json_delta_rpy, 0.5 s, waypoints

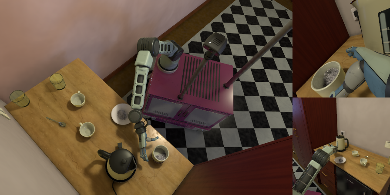R 281 766 80, -89 23 -39, 25 97 0, 81, tips 12 -30 90, 18 111 90, 3 108 93, -11 111 88, -26 105 70. Camera 421 997 1151, -3 -45 -89, -97 -20 13

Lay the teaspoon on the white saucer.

{"arm": {"position": {"x": 15.1, "y": -3.3, "z": 52.1}, "rotation": {"roll": -3.5, "pitch": -14.5, "yaw": -9.4}, "thumb": {"thumb_x": 0.7, "thumb_y": -0.5, "thumb_z": -0.9}, "index": {"index_x": 0.0, "index_y": -0.7, "index_z": -1.1}, "middle": {"middle_x": 0.0, "middle_y": 2.5, "middle_z": -1.5}, "ring": {"ring_x": 0.1, "ring_y": 0.4, "ring_z": -0.2}, "little": {"little_x": 0.1, "little_y": 0.6, "little_z": -0.8}}}
